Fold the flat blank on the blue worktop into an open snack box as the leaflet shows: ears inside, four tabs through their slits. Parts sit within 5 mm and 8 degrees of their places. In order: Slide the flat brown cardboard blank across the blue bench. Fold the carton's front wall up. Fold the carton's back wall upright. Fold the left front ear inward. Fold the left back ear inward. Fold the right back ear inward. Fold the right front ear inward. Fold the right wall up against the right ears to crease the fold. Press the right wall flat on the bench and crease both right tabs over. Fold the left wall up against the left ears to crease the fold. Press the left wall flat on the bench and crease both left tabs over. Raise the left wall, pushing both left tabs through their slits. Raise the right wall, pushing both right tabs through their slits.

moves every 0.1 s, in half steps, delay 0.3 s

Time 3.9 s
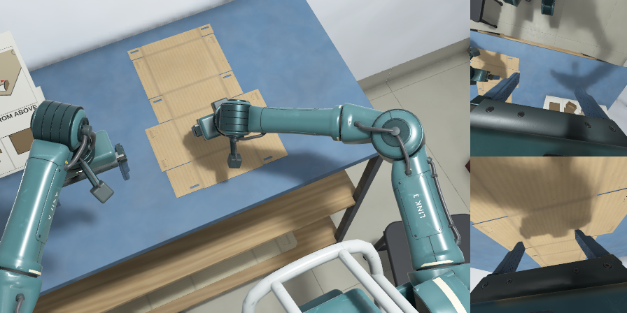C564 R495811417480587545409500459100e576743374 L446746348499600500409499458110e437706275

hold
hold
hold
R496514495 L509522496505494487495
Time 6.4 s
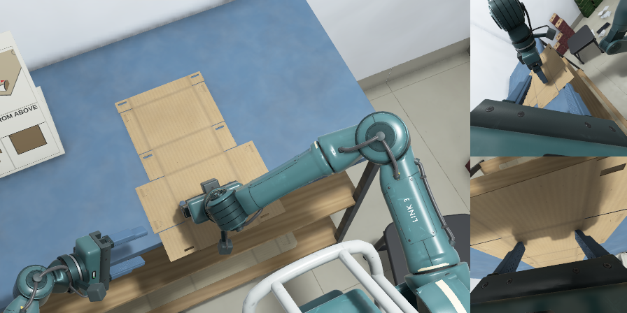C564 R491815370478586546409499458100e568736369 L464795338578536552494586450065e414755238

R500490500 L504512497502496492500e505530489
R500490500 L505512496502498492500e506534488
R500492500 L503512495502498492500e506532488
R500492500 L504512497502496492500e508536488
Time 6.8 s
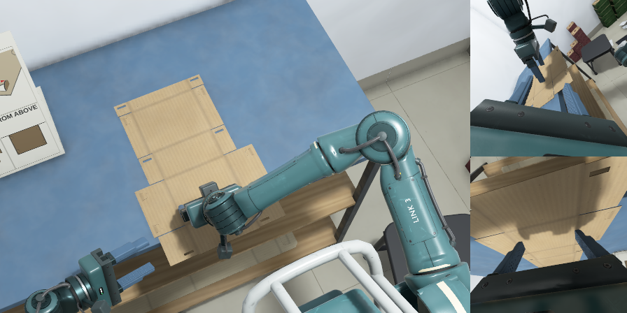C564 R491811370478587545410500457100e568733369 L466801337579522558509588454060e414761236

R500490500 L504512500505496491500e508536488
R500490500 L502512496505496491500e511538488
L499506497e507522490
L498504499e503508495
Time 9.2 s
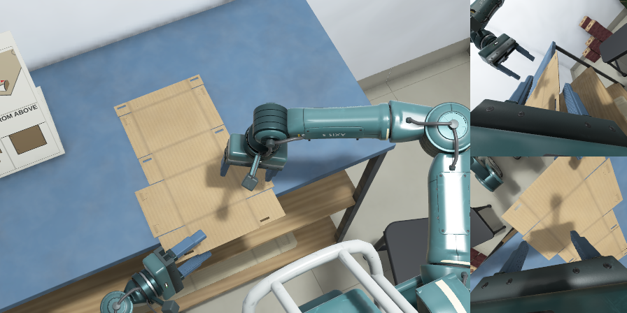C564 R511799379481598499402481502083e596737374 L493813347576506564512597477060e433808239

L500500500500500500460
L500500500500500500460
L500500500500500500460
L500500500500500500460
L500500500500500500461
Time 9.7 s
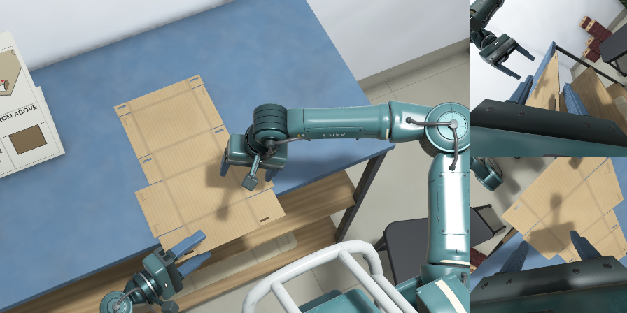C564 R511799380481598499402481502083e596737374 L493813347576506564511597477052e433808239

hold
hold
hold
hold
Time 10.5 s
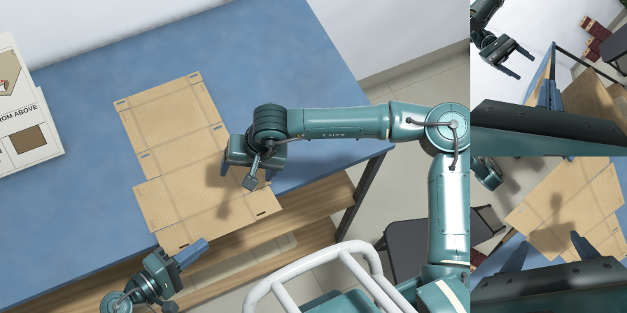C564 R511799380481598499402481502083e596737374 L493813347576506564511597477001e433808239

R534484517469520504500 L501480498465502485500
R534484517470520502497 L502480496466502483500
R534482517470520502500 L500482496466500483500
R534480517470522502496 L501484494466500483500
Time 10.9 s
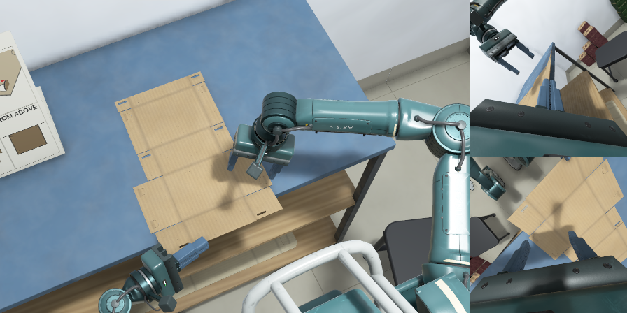C564 R515797382479597490403480513076e601739375 L493810347577510563517592464001e429804241

R533482519471522503500 L503484495466502483500
R531482518471522503497 L504486493465502485500
R529482517470522502500 L505488491463500484500
R525484517470520502500 L505492491464500482500
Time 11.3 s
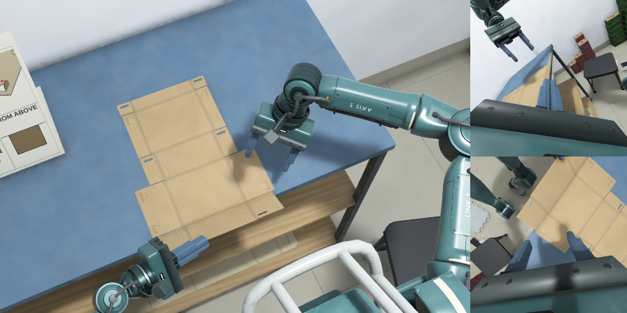C564 R523792386472591469408483535069e609743374 L493806346579517558528575440001e423795244

R520486514471520503500 L503496495466502483500
R516490513471522503494 L500500500464502482500
R512490513470522501500 L500504504464500482500
R505492512470520501500 L497510510463500484500
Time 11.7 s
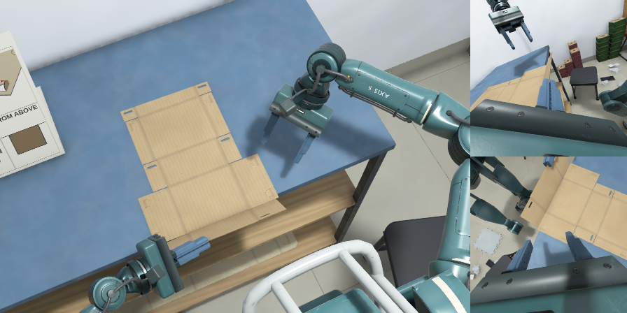C564 R529789390465583456414490550066e612746374 L494803345581522554535556425001e421791246

R500496509470520501500 L495516515462500483500
R498498508470520501495e500508500 L491524522462500483500
R495498509470520501500 L487526525463500485500
R492498507470522501500 L492514521473500486500
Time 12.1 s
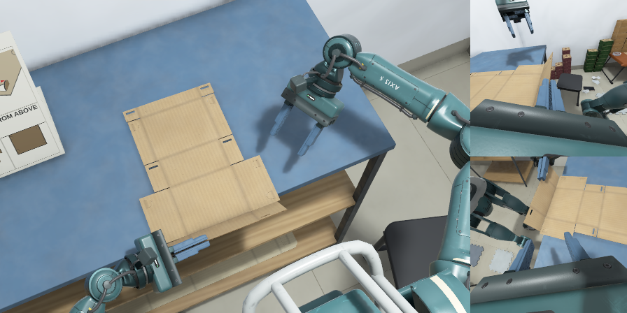C564 R532786392454569444425503566060e614750374 L493802346585524547540528413003e420790251

R489500504469522500500 L495506511488500494500
R487502504469520500494
R484504505470520501500 L499500502
R482504504471520499500
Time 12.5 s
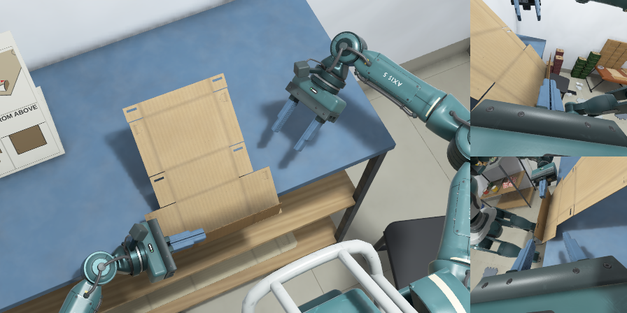C564 R531786394444555438436520574055e614753374 L491807350588526541542502409000e421791256

R480504503471520499500
R479506503470520501495
R479508505469522500500
R479506505470522498495
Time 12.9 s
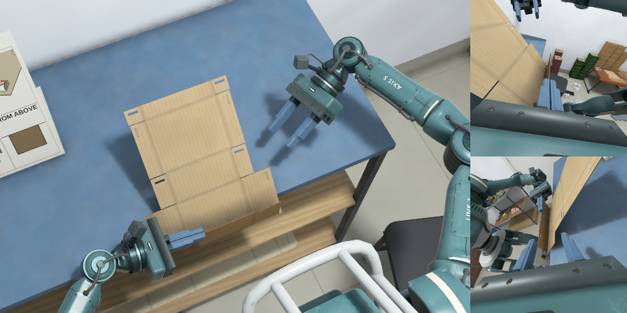C564 R527786395435541436448538577049e613758375 L491807350588526541542502409000e421791256

R479506505471520499500
R479506505470520501500
R479506505469522500500
R484504505476516499500
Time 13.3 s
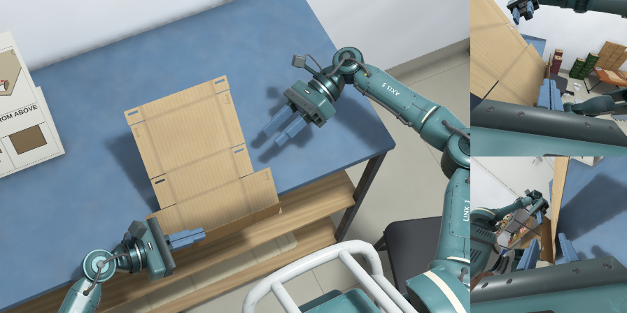C564 R523787396426528438459554574039e613761374 L491807350588526541542502409000e421791256

R492502503489508499500
hold
hold
hold
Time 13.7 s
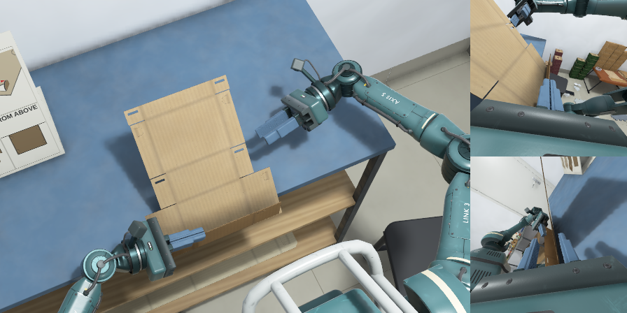C564 R519789397418515445469569565039e615766374 L491807350588526541542502409000e421791256

hold
R485510490499500502497
R468518479497500501491e485506503
R454518472e477504506
R447514468500498500495e472506506
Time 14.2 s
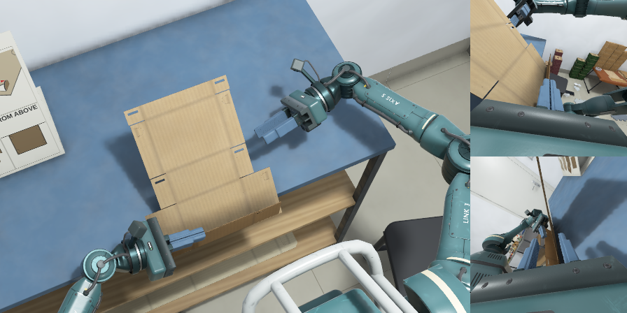C564 R518789397417515446470569565039e614766374 L491807350588526541542502409000e421791256

R445512467e473506504
R446506470500500500496
R451502473
R460504477
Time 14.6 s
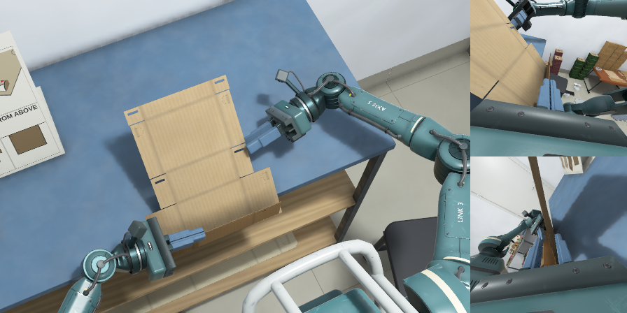C564 R508793391418514444469570564025e609767375 L491807350588526541542502409000e421791256

R478502486
hold
R500500500
R499500502500500500478
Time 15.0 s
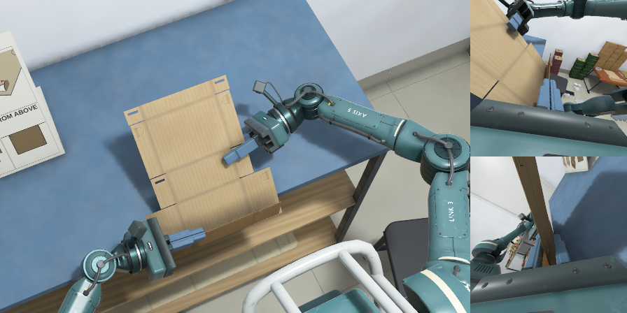C564 R498793385418514445469570564021e604768375 L491807350588526541542502409000e421791256

hold
hold
hold
hold
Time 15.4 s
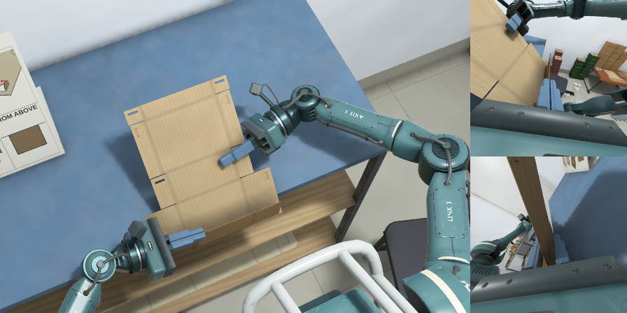C564 R498793385418514445469570564012e604768375 L491807350588526541542502409000e421791256

hold
L500500500500500500518
hold
hold
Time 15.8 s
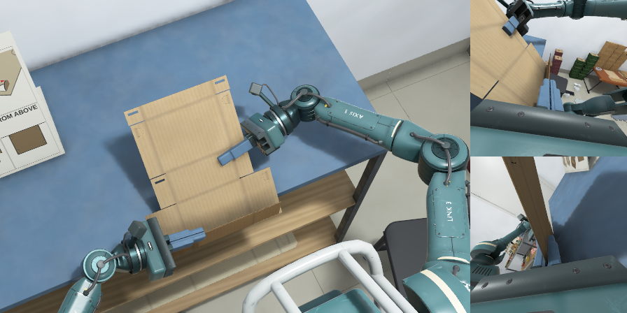C564 R498793385418514445469570564001e604768375 L491807350588526541542502409000e421791256

hold
hold
hold
R499502502504500502500 L500498500
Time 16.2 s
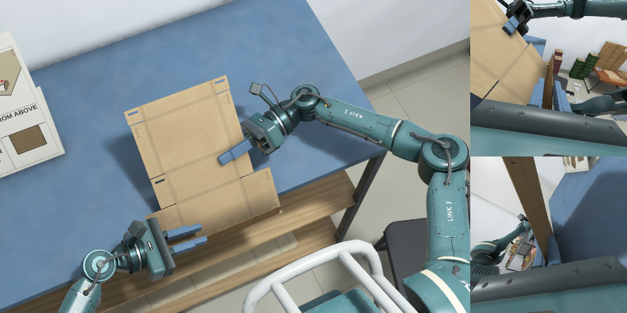C564 R498793385418514445469570564001e604768375 L491807350588526541542502409018e421791256

R497504510511500505500 L497494501504500502500
R495506513518500509500 L496492500507500504500
R495508515520500510500 L496490500507500504500
R496508516521500508500 L496490500507500504504
R496508516521500508500 L496490500507500504500
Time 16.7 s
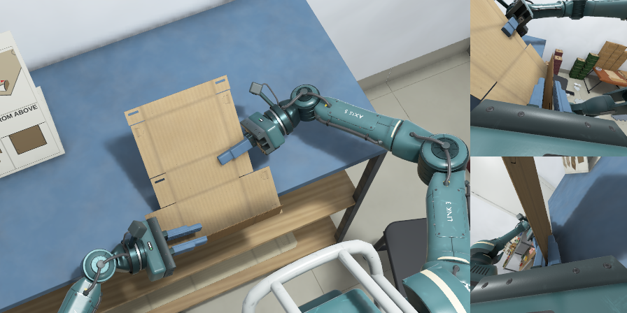C564 R497794387417515446467566568001e603769375 L491806350587526541542504409018e420791256

R494506517520500510500 L496492500507500504500
R494506517520500510500 L497490501507500504500
R495506513522500509500 L496492500511500505506
R497508510528500512500 L489496499517500506500
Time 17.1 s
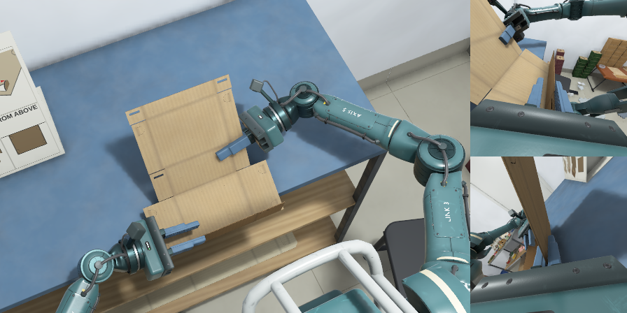C564 R496795390416518448464552577001e602770375 L490804350587526543541510410022e420790255

R496506507529500514500 L483498498521500508505
R496508507530500515500 L482500500521500511500
R497508505530500515500e505502498 L479498498520500510504e497492485
R497510505530500515500 L470498494518500509500
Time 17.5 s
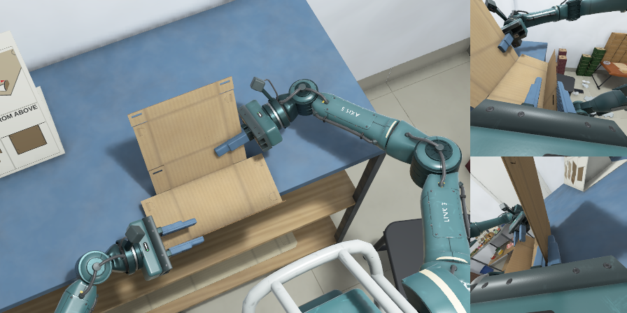C564 R495797392415519451460537584001e601771375 L489802350586525545541519411028e420790254

R497510505531500514500 L457496492514500507505
R498512504531500514500 L448494492
R499510502523498512500 L446494488
L448494483
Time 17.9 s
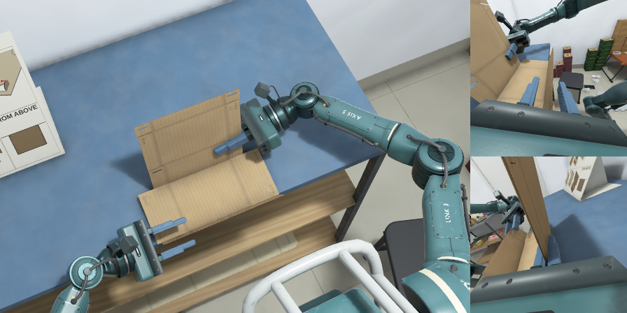C564 R495799394412521457458509590001e603773375 L482802349584525549538537415041e419788249

R499500502502500501500 L459510475499498502500
L476534468499494511500
R500500500 L493550465497494514500
L501550471497494514500
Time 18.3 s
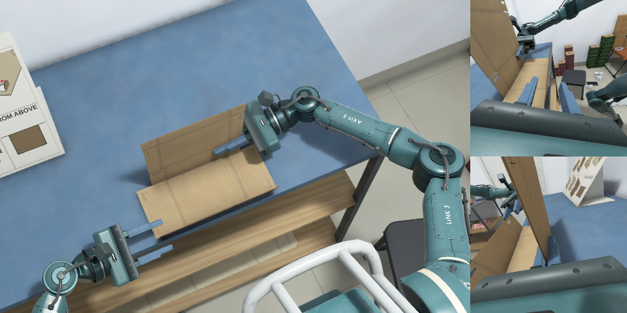C564 R494800394411521459457494590001e604775374 L472801347584524549538538416042e419786245

L505538482499496511500
L504518493
hold
hold
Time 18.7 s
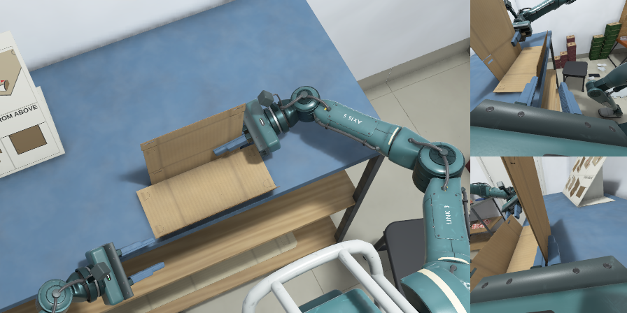C564 R494800395411521459457494590001e604775374 L469811339578533553538541417042e418782236

hold
hold
R500504500498500499500 L521500506489498499500
R499508502 L541500512479496496500
R499512502496500498500 L550498516476496494500
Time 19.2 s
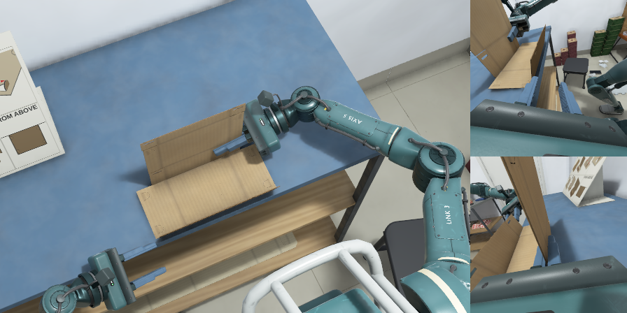C564 R494800395411521459457494590001e604775374 L469812339578534553538542417042e418782236

R499510502496500498500 L545498518476496494500
L520496523484498496500
L494492530494500499500
L486490536
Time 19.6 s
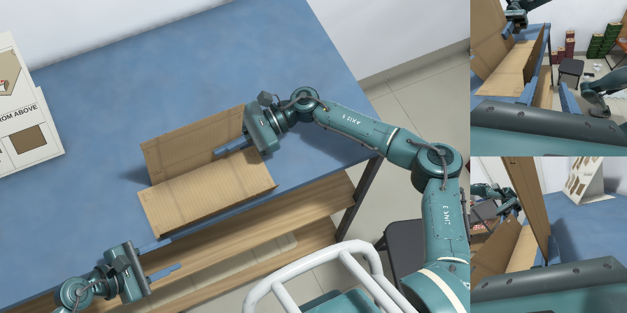C564 R494802395411521459457497590001e603775374 L479812342578540549542526413042e418784243

L493492537
L503494538
L512494538
L518494536
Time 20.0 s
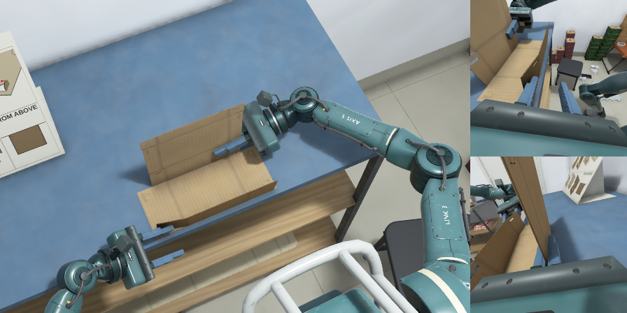C564 R494802395411521459457497590001e603775374 L478810349578541548542523412042e418785248

L521494533
L526496529
L529498526500500500485
L531500518
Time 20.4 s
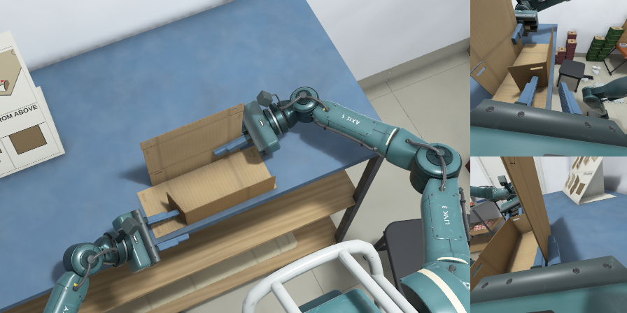C564 R494802395411521459457497590001e603775374 L480809357578541548542523412042e419788257

L532500512500500500473
L529502504e500496513
L523502498
L513502497
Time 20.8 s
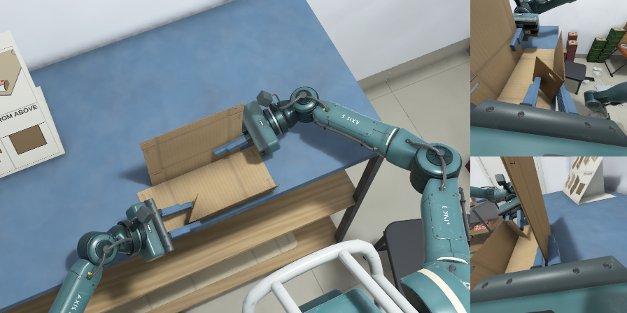C564 R494802395411521459457497590001e603775374 L487809361578541547542523412027e421790263

hold
hold
hold
L490498502500500500513
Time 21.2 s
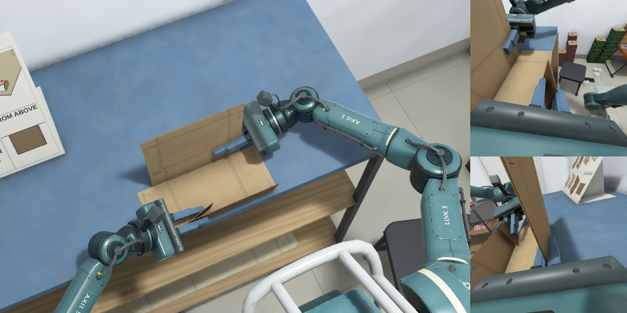C564 R494802395412521459457497590001e603775374 L491809361578541548542523412014e421790265

L479498503500500500528
L470498498
L466498492
L463500479
L463504472498500499500
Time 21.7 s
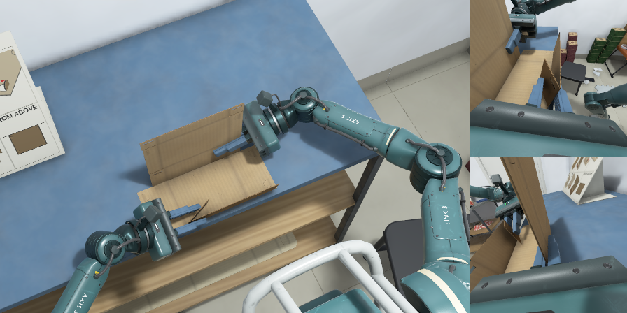C564 R494802395411521459457497590001e603775374 L489809362578541548542523412025e421789265

L456502485488500494500
L449500508478500486495
L443498527474500485500
L443500538476500486486
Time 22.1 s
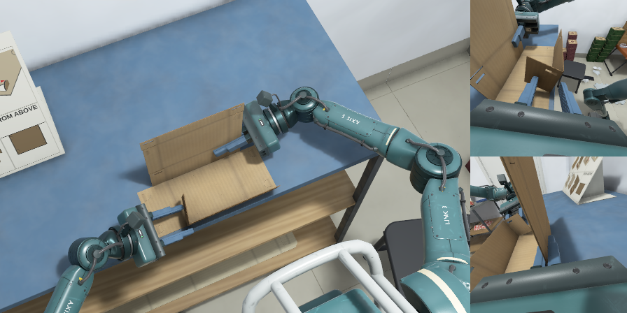C564 R494802395411521459457497590001e603775374 L481809358578541547542523412042e419788259

L447502547486500493500
L454504555495500497486
L459506562500500500500
L470508563
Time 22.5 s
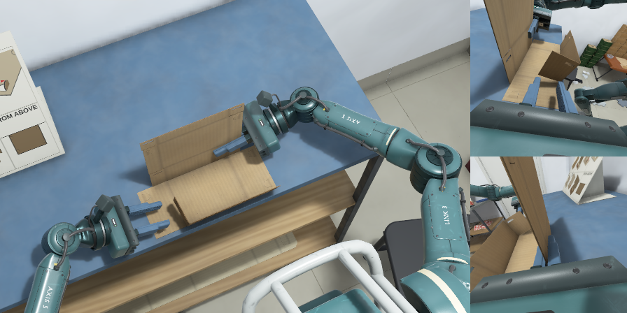C564 R494802395411521459457497590001e603775374 L468809363582540540543501410024e421788268

L494506551
L519504534501500503500
L528502519503500504500
L529500506
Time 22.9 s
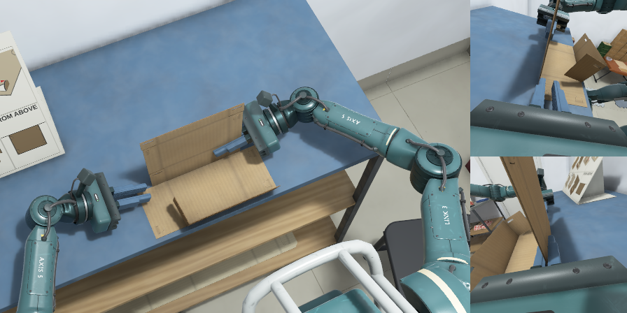C564 R494802395411521459457497590001e603775374 L460810376583540539543500410014e426788282

L524500492
L520502483
L520502483
L522502487
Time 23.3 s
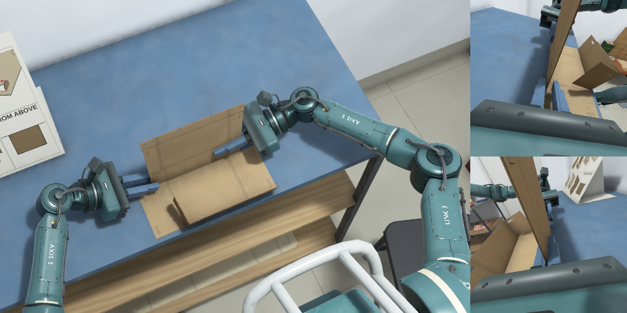C564 R494802395411521459457497590001e603775374 L466810379582541539542501409014e426789283

L525502490
L530500493
L533500497
L531500500
